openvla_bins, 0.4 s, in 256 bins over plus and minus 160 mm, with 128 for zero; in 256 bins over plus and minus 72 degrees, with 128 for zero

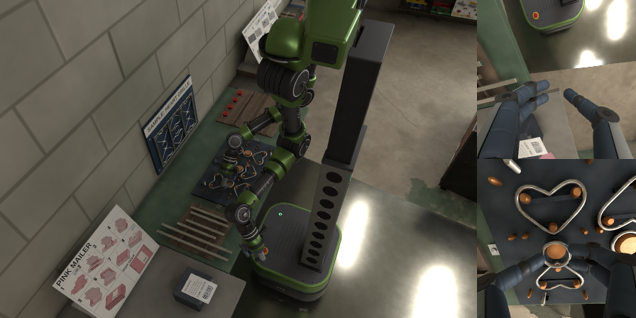R -43 116 1708, 2 67 74, 42 -68 60, 31, tips 0 -24 129, 12 24 130, -12 24 130. L 56 368 1378, 3 65 76, 71 52 -47, 22, tips 0 20 146, 12 -19 147, -12 -19 147. Base. Camera 2211, -4 -65 -76

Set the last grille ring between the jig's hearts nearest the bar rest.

127 129 129 128 128 128 33 128 128 128 128 128 128 128 128 128 128 128 128 128 128 128 44 128 128 128 128 128 128 128 128 128 128 128 128
